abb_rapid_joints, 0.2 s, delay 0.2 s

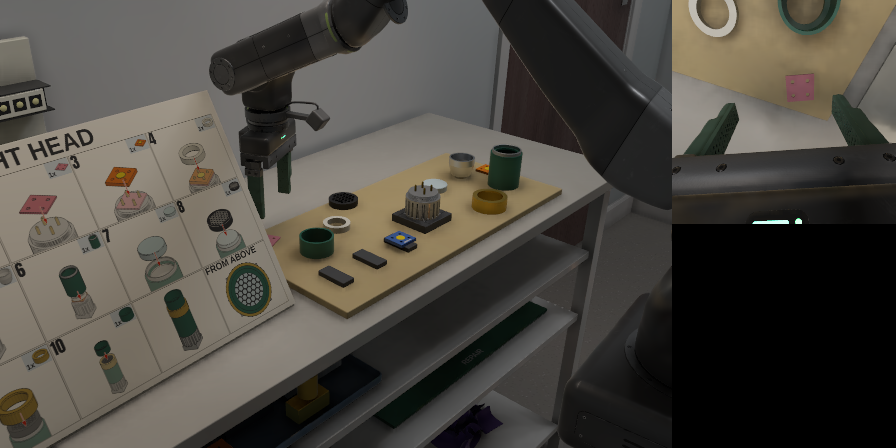R joints -7 59 55 0 65 -13, 716 20 82, 0 0 -100, -35 94 0, 93. Torso joints 460. Base. Camera -36 760 560, 57 -69 -45, -77 -64 0
MoveAbsJ [-7.4,59.5,55.1,0.2,65.4,-12.9], vmax, fine, tool0;
g_MoveTo 93.0;
Set_torso [460.2];
Set_base [0.0,0.0,0.0];

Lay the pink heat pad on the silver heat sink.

MoveAbsJ [-7.6,63.5,55.4,0.2,60.9,-12.7], vmax, fine, tool0;
Set_base [0.0,0.1,0.0];
